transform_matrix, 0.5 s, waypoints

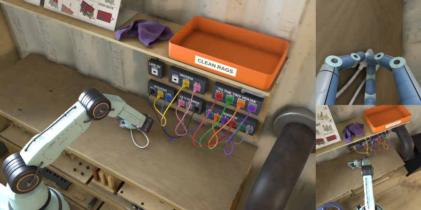R 596 -9 19, 33 77 -55, 92 -14 36, 5, tips 0 -15 146, 4 2 141, -7 10 144. Base. Camera -338 -801 1298, 61 38 -70, 52 -85 0
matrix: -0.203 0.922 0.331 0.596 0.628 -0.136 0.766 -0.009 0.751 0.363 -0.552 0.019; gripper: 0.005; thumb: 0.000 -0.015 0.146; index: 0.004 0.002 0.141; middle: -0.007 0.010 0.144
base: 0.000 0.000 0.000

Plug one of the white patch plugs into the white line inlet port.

matrix: -0.202 0.922 0.330 0.596 0.627 -0.137 0.767 -0.009 0.752 0.362 -0.551 0.022; gripper: 0.000; thumb: 0.000 -0.012 0.145; index: 0.008 0.005 0.144; middle: -0.008 0.004 0.144
